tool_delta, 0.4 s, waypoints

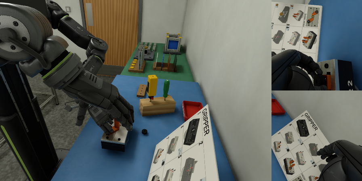R -59 222 247, 0 100 0, 100 0 10, 81, tips 13 -10 103, 18 89 104, 3 90 105, -11 90 102, -24 88 86. L -102 461 469, 36 90 26, -57 -1 82, 20, tips 14 -25 104, 20 -58 105, 5 -59 105, -8 -34 51, -17 -34 46. Base. Camera 570, 1 51 86, 100 -3 0

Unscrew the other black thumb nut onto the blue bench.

R501501500500500500500t500500500i500500500m500500500r500500500l500500500 L500500498483499466486t501486495i499506498m500507498r500500498l500500497 B500500500
